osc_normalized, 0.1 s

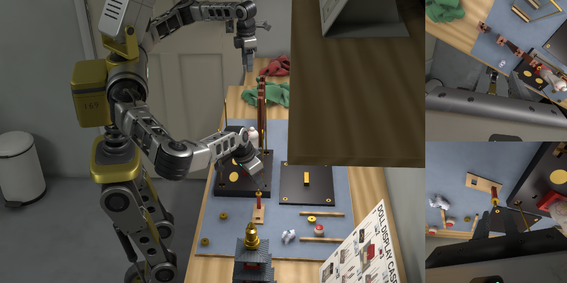R 422 -258 124, 32 12 -94, -36 93 0, 26. L 470 222 304, 0 0 -100, 10 -100 0, 57. Base. Camera 197 -1653 1186, 6 84 -54, 99 -10 -6

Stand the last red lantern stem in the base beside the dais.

[0.000, 0.000, -0.023, 0.000, 0.000, 0.000, 0.52, 0.000, 0.000, 0.000, 0.000, 0.000, 0.000, -0.04, 0.000, 0.000, 0.000]
